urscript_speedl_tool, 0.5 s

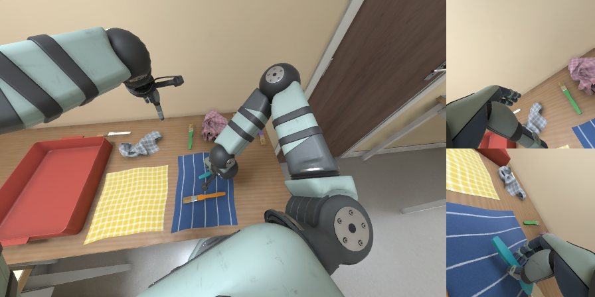R -49 588 288, 0 100 0, -52 0 85, 11, tips 13 26 105, 18 50 106, 4 49 105, -11 49 103. L -214 324 388, 0 100 0, 47 0 -88, 81, tips 13 10 103, 18 -89 104, 3 -89 105, -11 -90 102. Base. Head -28 55. Camera 640, 0 82 57, 100 0 0

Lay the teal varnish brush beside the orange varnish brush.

speedl(in_tool([0.145, -0.042, 0.009, 0.00, -0.01, 0.53]), a=5) # right
rq_move(255) # right
set_thumb([0.000, 0.000, 0.000]) # right
set_index([0.000, 0.000, 0.000]) # right
set_middle([0.000, 0.000, 0.000]) # right
set_ring([0.000, 0.000, 0.000]) # right
speedl(in_tool([-0.003, 0.001, -0.001, 0.00, 0.00, 0.00]), a=5) # left
rq_move(0) # left
set_thumb([0.000, 0.000, 0.000]) # left
set_index([0.000, 0.000, 0.000]) # left
set_middle([0.000, 0.000, 0.000]) # left
set_ring([0.000, 0.000, 0.000]) # left
set_base([0.000, 0.000, 0.000])
set_head([0.00, 0.00])
